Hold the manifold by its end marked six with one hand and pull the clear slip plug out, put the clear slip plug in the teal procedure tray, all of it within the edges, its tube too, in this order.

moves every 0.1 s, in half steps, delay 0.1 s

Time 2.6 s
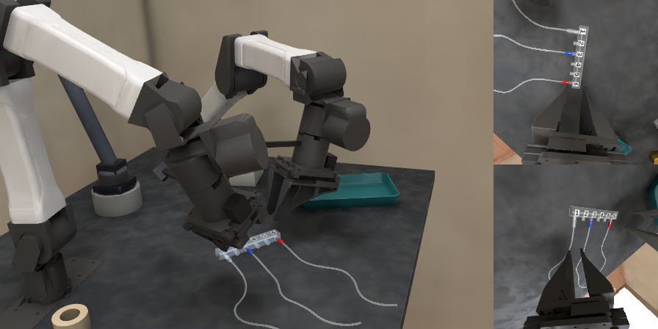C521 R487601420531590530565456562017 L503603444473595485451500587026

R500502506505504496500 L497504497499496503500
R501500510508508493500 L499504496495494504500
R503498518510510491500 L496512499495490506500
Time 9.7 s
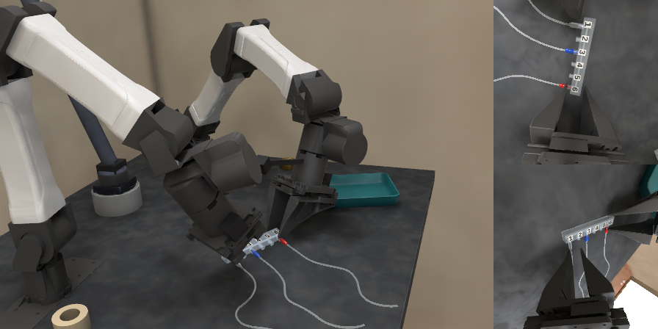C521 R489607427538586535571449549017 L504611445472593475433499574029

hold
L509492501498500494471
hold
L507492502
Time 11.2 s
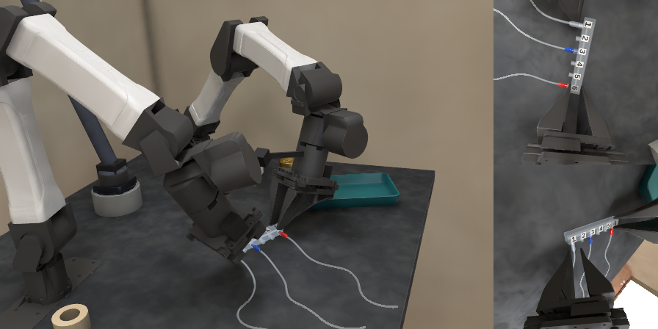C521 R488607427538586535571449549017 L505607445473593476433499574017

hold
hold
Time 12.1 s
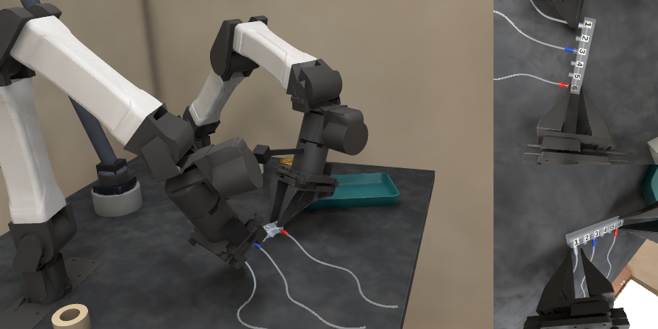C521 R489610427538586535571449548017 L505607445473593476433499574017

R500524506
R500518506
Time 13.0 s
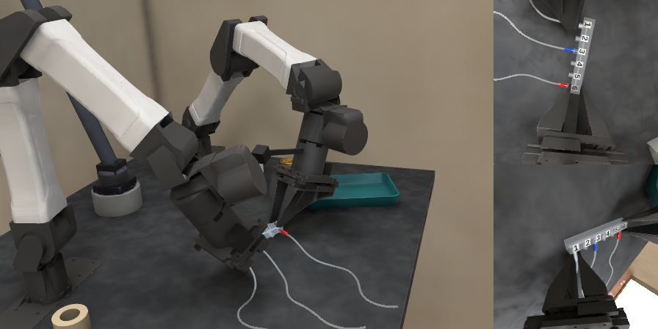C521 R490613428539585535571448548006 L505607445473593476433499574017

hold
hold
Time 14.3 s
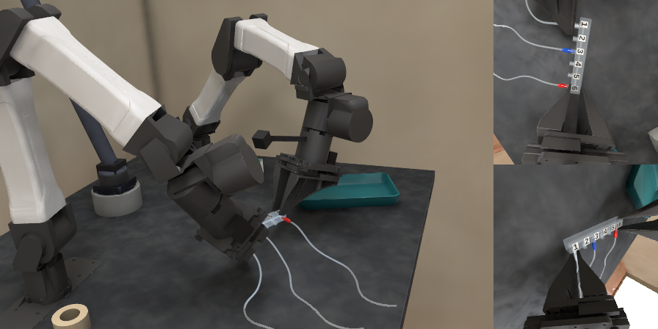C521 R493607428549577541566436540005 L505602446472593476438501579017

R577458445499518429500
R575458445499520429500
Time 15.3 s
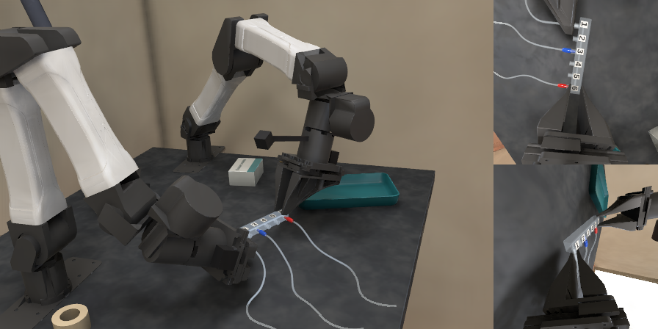C521 R495606429568551553545414525005 L506602447472593476438501579017

R567464439452520507500
R568464441454518506500
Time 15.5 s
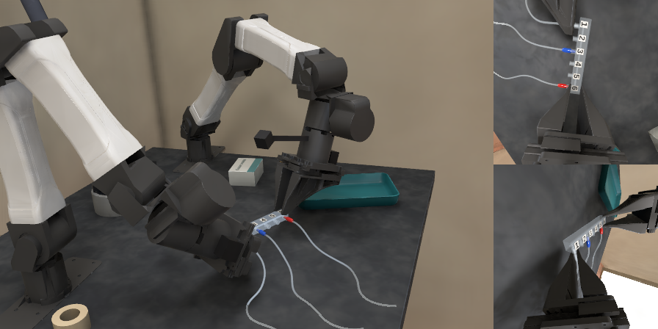C521 R494607429561562548554422531005 L506602447472593476438501579017

R570466441453518504500
R570468443453516504500
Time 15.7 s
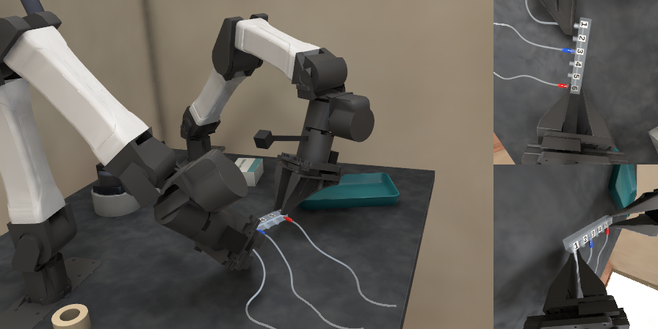C521 R494607428553573543563432537005 L505602446471593476438501579017

R572470442456514501500
R575470445471514480500
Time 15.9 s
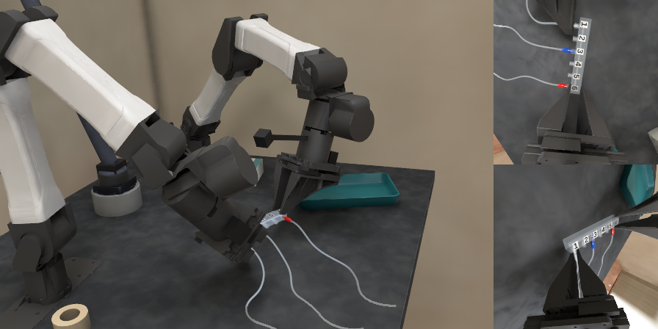C521 R493607428545582537570443543005 L505601446471592475438501579017

R578468447488514454500
R578466449496514439500
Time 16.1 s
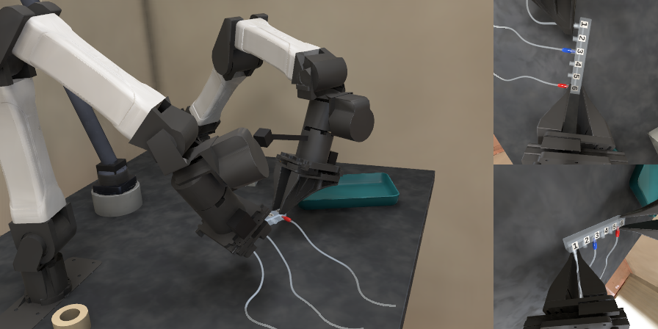C521 R493607428542583536571445544005 L505601446471592475438501579017

R576462447500514431500
R573460446500516431500
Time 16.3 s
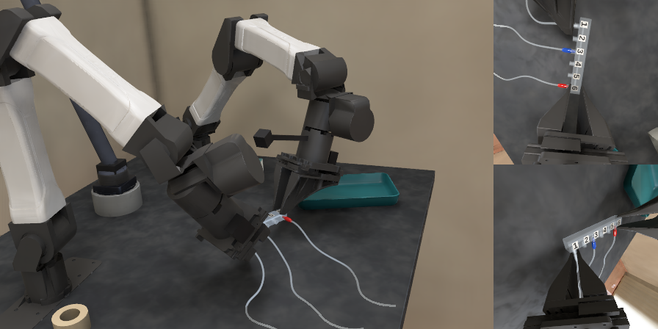C521 R494607428550576541566436540005 L505602446471593476438501579017

R571460446500518431500
R569460447500518433500
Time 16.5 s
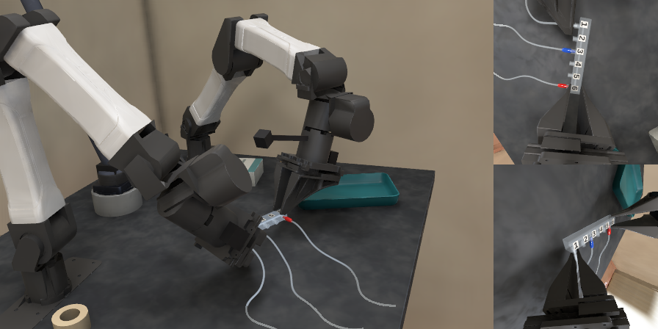C521 R494607428558567546558426534005 L505602447472593476438501579017

R568460448502520432500
R568460448503520434500
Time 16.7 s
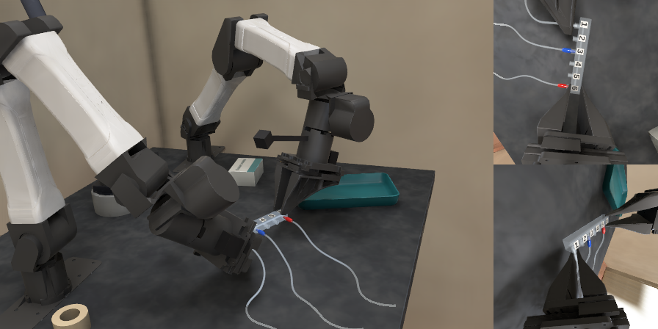C521 R495606428566556550549418528005 L506602447472593476438501579017

R566462448500522439500
R563460447488520460500
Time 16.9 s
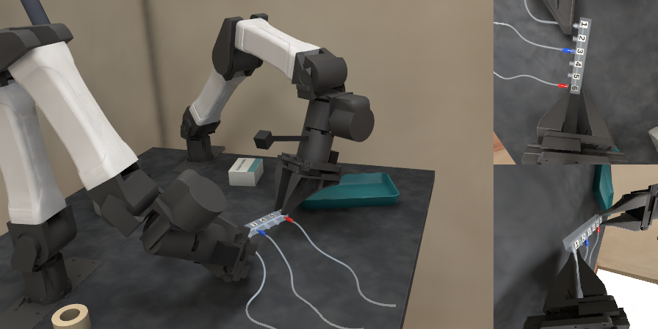C521 R495606428572545553540411521005 L506602447473593477438501579017

R561460446472520484500
R560460444460520500500
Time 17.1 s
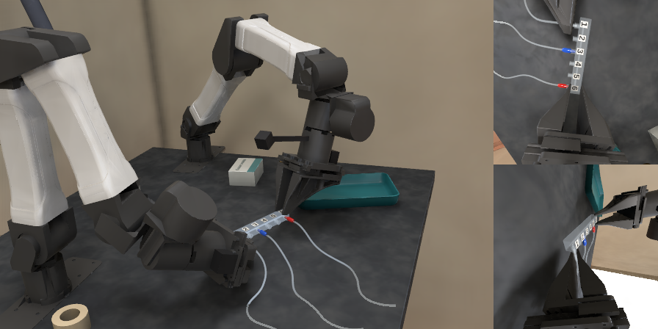C521 R495606429573541554537409519005 L506602447473593477438501579017

R562462443456518505500
R545466463462512512500
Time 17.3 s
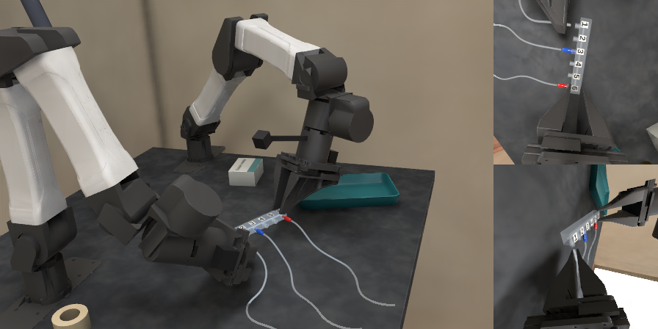C521 R499605424573550546542414527005 L501602451467593484444494582017

R516488485470506526500
R501502497475502533500
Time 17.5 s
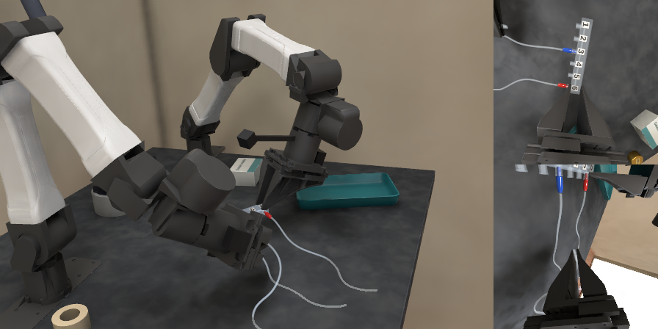C521 R503602421573558537547419535005 L497602454463593490448488585017

R501502497477502534500
R503500497477502534500
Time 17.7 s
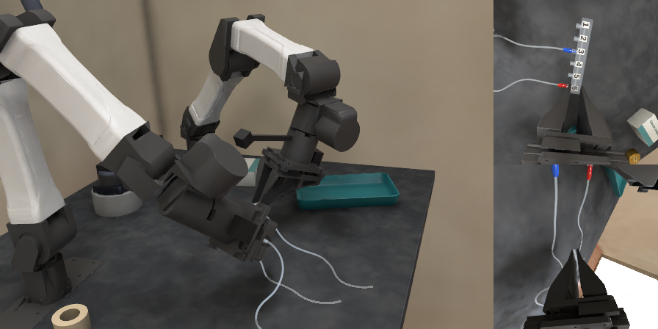C521 R502602421565569532556428540005 L496602455463592491449487585017

R503504497479502534500
R500504500486502523500
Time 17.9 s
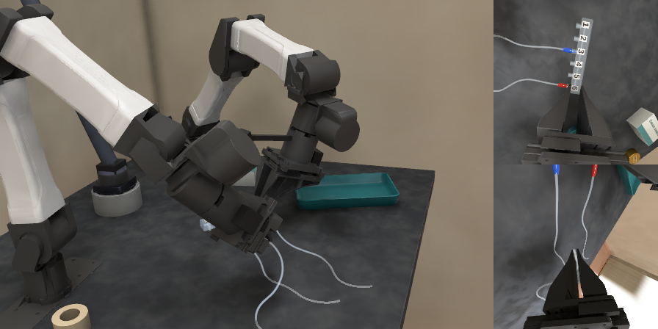C521 R503602421558577526564437544005 L496602455463592491449487585017

hold
R500502500497500505500
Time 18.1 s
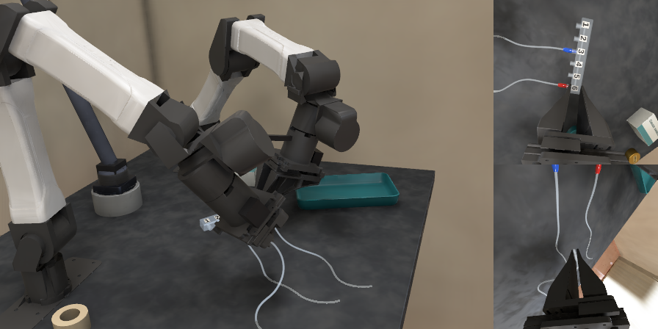C521 R502603421553582523568443546005 L496602455463592492449487585017

hold
hold
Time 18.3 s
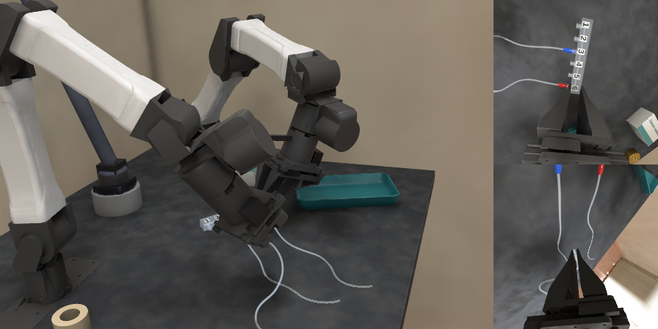C521 R502603421552582523569444546005 L496602455463592492449487585017

L493510498500498506500
L501518489499496503500
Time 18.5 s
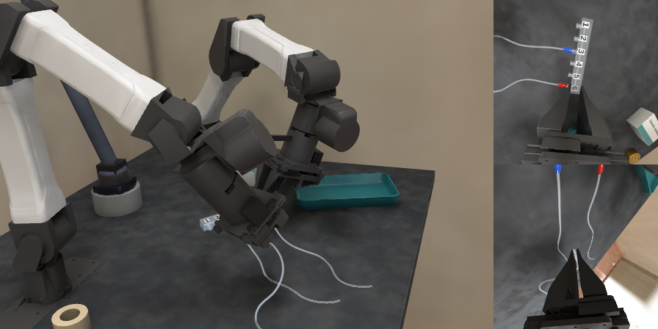C521 R502603421552582523569444546005 L496602455463592491449487585017

L509526476496492499500
R503498501 L518532471494490500500
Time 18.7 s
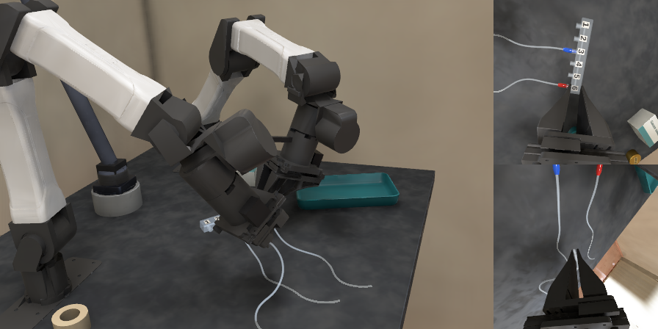C521 R502603421552582523569444546005 L497603454463593490447489584017

R503486503499498498500 L518538469492490500500
R504470507501496496500 L517540467492488500500
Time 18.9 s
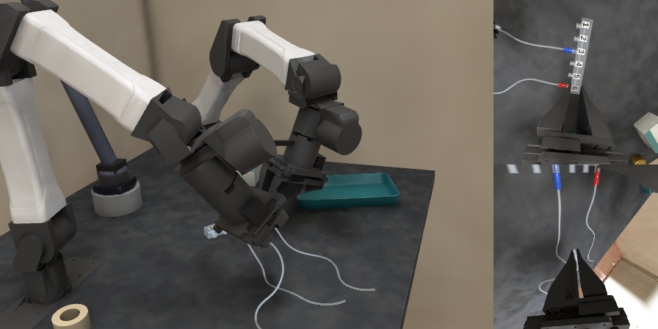C521 R502603421552582523569444546005 L499606451465593486445492583017

R504452507503494495500 L520536469491488499500
R508434506504492492500 L519534473492488500500
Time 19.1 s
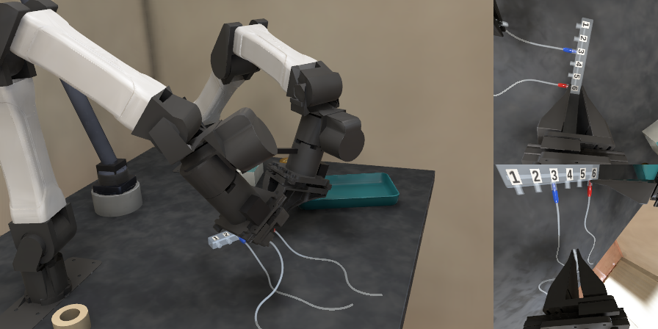C521 R502601421552582524568444546005 L501609448467593482442495581017

R512418505503490491500 L513530481494490502500
R513406507503490491500 L505528490497494503508
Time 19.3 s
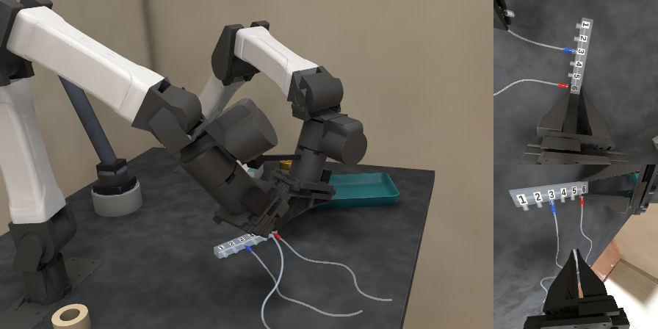C521 R503596422552581526567442547005 L503611445469593479440498580017

R515398508506488494500 L503524497
R519394513507486496500 L503524501503496503511
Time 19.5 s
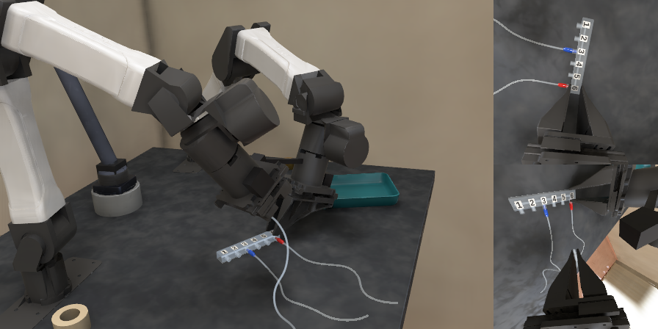C521 R504588423553580528564440549005 L503611444469592477439500579017

R524396524509484495500
R525406534508484493500 L503516501
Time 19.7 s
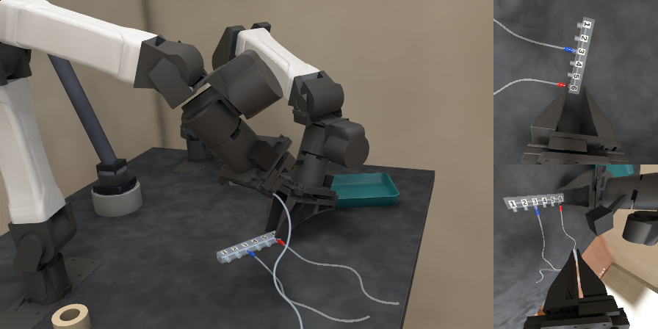C521 R506577424553578532560438550005 L503612444469592477439500579028

R526422551507484496500 L504492501500498500500
R529434566507484496500 L504466501497498499500
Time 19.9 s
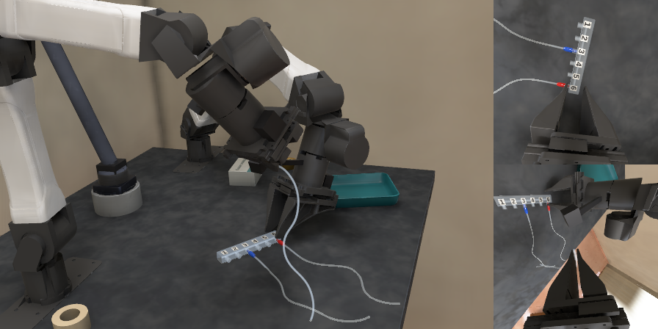C521 R508569427554576536557435551005 L503611444469592477439500579028

R540446582506486494500 L507452515501494497500
R547456592505488490500 L514442533503490495500
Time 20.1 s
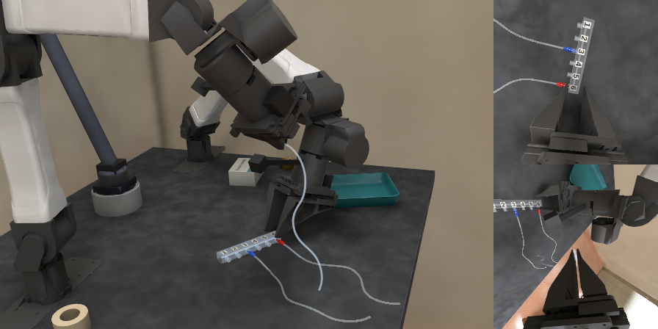C521 R511563433553575540553434553005 L503611445469592478438498579028

R550470608505488490500 L525434555503484491500
R551480616505488490500 L533436578503476489500
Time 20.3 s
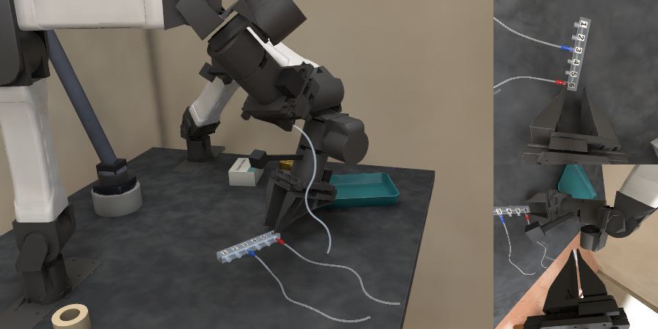C521 R515560442554572544549431554005 L504607448470593478436497577028

R550486621504488492500 L534450596507470489500
R551486623504488492500 L532468611512468492500
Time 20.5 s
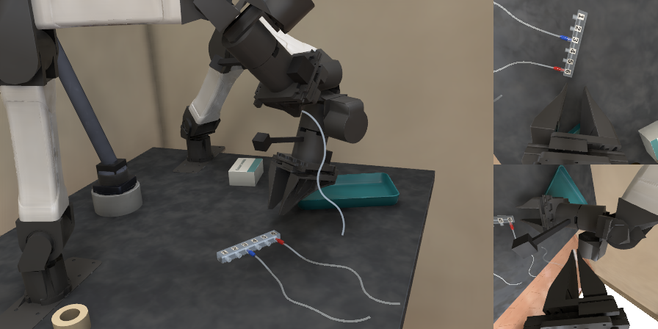C521 R519558453554570547545429554005 L507601455475594477430499572028

R554488626506486492500 L530482616515468493500
R551490624506486492500 L530488616512468492500
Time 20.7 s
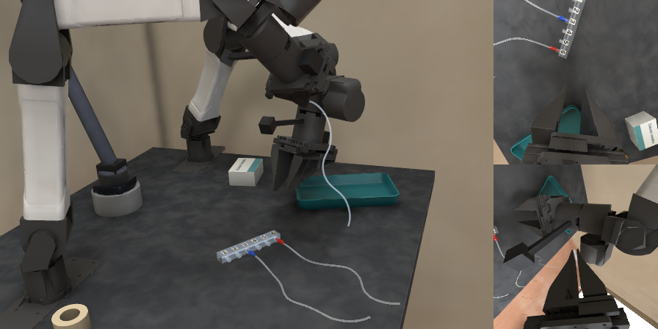C521 R524557464553568550541427555005 L510598466479596479423497564028

R548494621505488494500 L534488615512466492500
R542498617503490497500 L536488615512466492500
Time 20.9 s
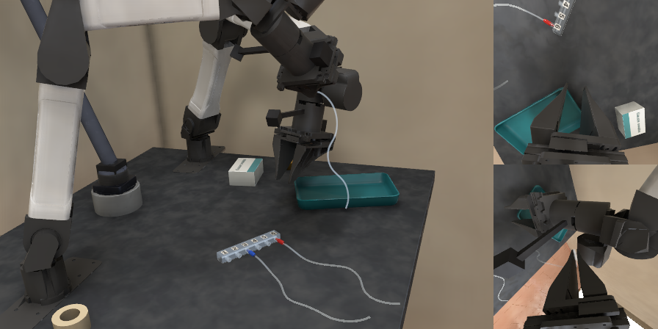C521 R528556475552566554537425555005 L513598477483597482417496556028

R537500606503490497500 L532490618514466491500
R533504592502490499500 L525494622515466493500
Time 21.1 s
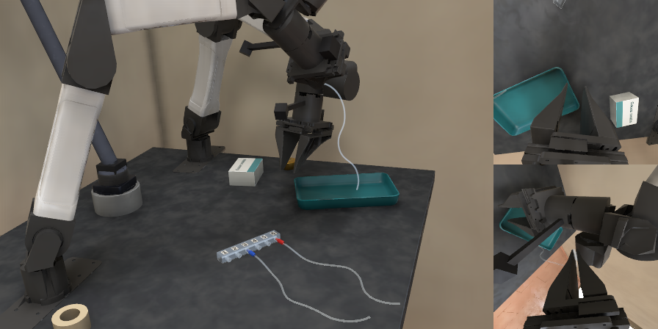C521 R532555486551564557534424555005 L516597487487598484412496547028

R528506575502492499500 L523496623515468495500
R523508560502494499500 L527496619515468495500
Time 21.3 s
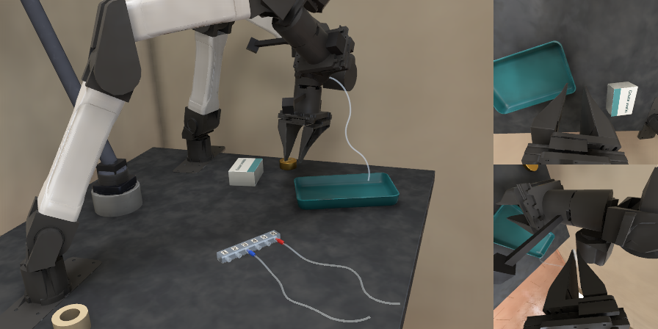C521 R535554494550563560531423556005 L519596499490599487407496537028

R516510545 L526494618515468493500
R512510532499498503500 L526492618515468493500
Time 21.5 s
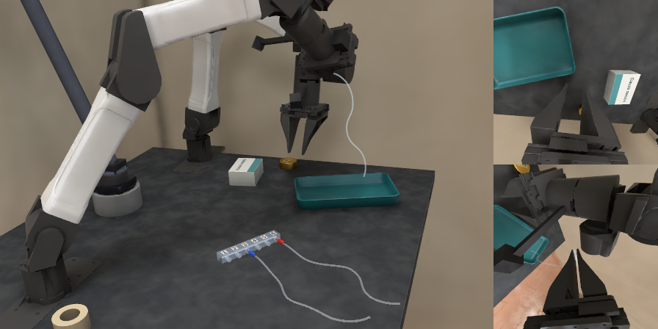C521 R537554499550562561529422555005 L522596510493599491404496526028

R506510519 L523492614513470494500
L519492609513472496500
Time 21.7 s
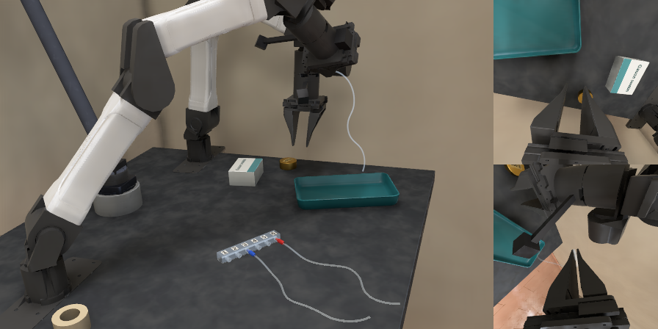C521 R538554501549562562528422556005 L525595520497600495401497516028

L511494589510478497500
L505496563508486500500
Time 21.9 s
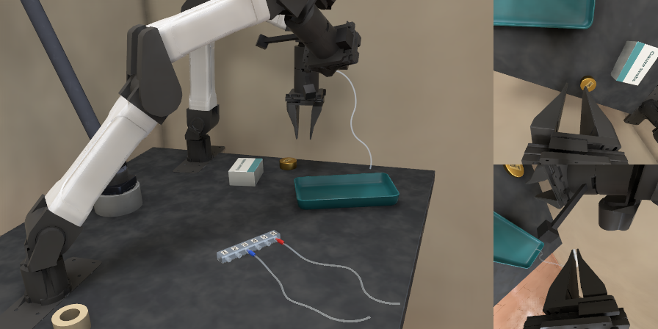C521 R538554502549562562528422556005 L528595530499600498400499507028

L499500538504492501500
hold
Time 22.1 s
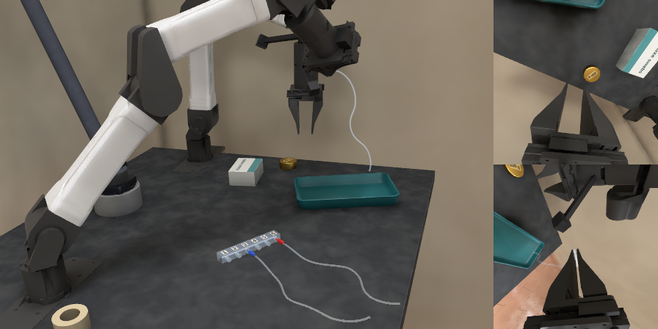C521 R538554502549562562528422556005 L529595535499600500400499503028

hold
hold
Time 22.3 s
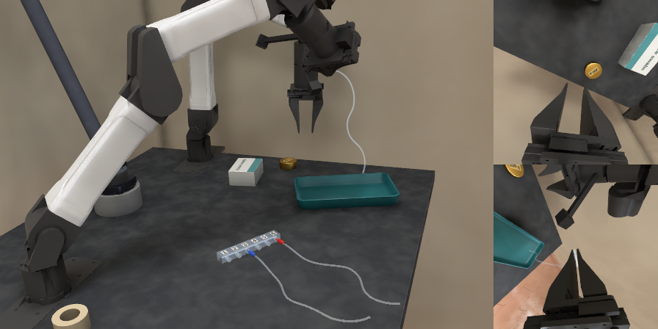C521 R538554502549562562528422556005 L529595535499600500400499502028

hold
L493498504
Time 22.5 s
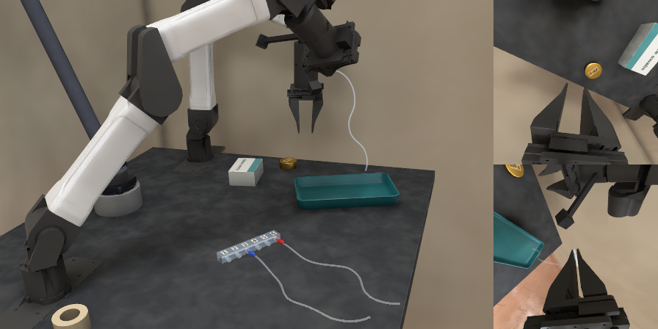C521 R538554502549562562528422556005 L529595536499600500400499502028

hold
hold
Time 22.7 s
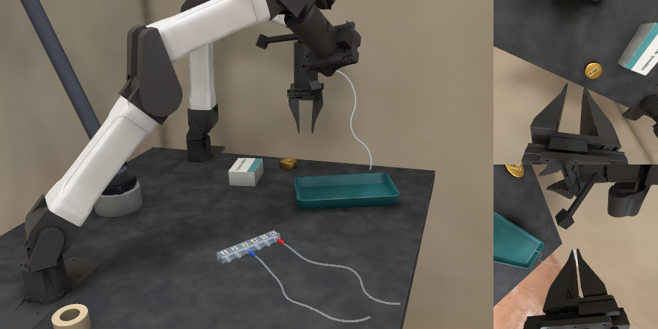C521 R538554502549562562528422556005 L529595536499600500400499502028

hold
hold
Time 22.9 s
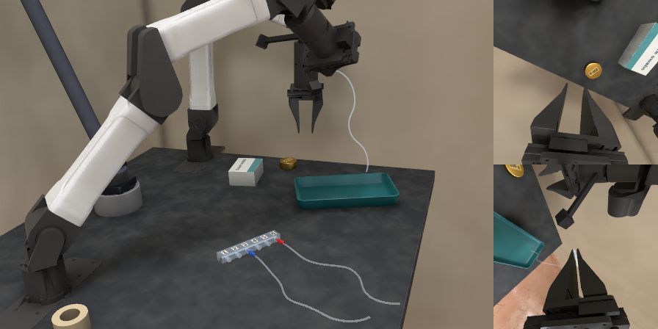C521 R538554502549562562528422556005 L529595536499600500400499502028

hold
hold
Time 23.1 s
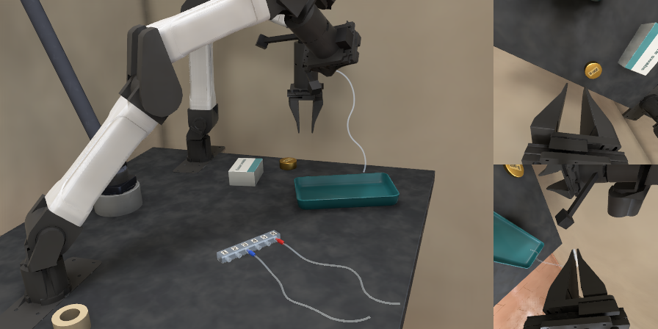C521 R538554502549562562528422556005 L529595536499600500400499502028

hold
hold
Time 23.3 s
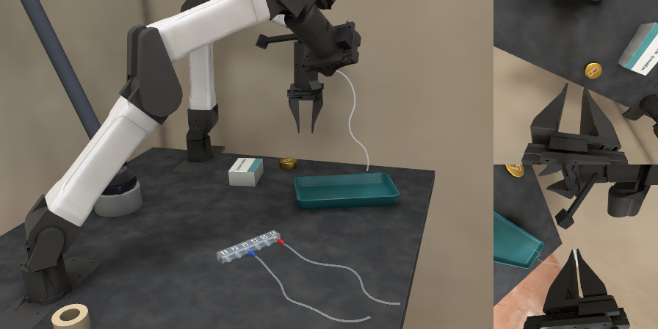C521 R538554502549562562528422556005 L529595536499600500400499502028

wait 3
R500528508499498504500
R501542510498494507500
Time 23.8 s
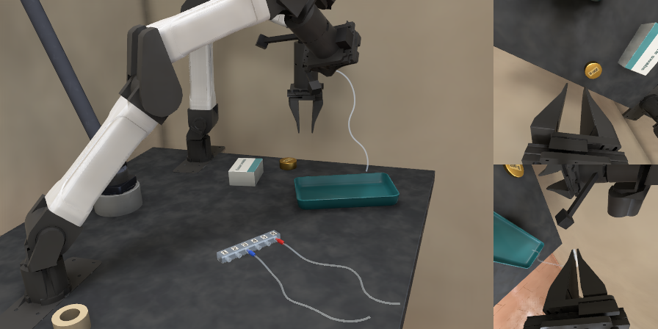C521 R538554502549561562528422556005 L529595536499600500400499502028

R497548511495488506500
R493540511497484503500
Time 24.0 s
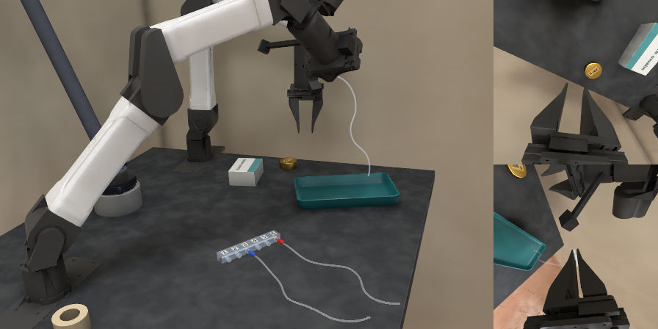C521 R538559503546563562528423558005 L529595536499600500400499502028

R494544508498480501500
R490556509496474501500
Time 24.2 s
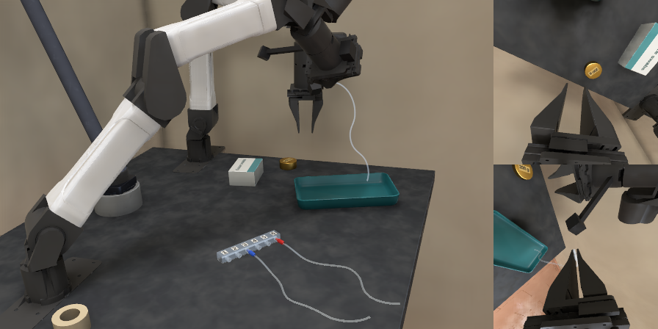C521 R537561503543563564525423559005 L529595536499600500400499502028

R489570504495470504500
R489578497493470504500 L493498504
